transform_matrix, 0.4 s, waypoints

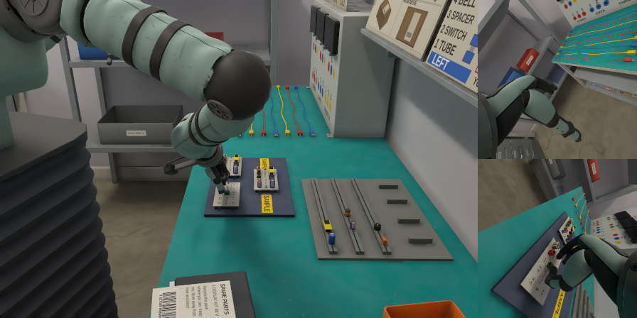R 295 -372 33, 11 -32 -94, 94 33 -1, 10, tips 14 24 90, 15 55 91, 5 37 62. L 554 82 255, 0 0 -100, -100 0 0, 81, tips 13 10 103, 18 -89 104, 3 -89 105. Base. Camera -493 -743 511, 84 35 -42, 38 -92 -2
right matrix: -0.316 0.943 0.109 0.295 0.886 0.334 -0.322 -0.372 -0.340 -0.005 -0.940 0.033; gripper: 0.010; thumb: 0.014 0.024 0.090; index: 0.015 0.055 0.091; middle: 0.005 0.037 0.062
left matrix: 0.001 -1.000 -0.003 0.554 -1.000 -0.001 0.002 0.082 -0.002 0.003 -1.000 0.255; gripper: 0.081; thumb: 0.013 0.010 0.103; index: 0.018 -0.089 0.104; middle: 0.003 -0.089 0.105
base: 0.000 0.000 0.000

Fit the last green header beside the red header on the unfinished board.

right matrix: -0.315 0.943 0.108 0.296 0.886 0.334 -0.321 -0.377 -0.339 -0.005 -0.941 0.018; thumb: 0.014 0.023 0.091
left matrix: 0.001 -1.000 -0.002 0.554 -1.000 -0.001 0.002 0.082 -0.002 0.002 -1.000 0.255
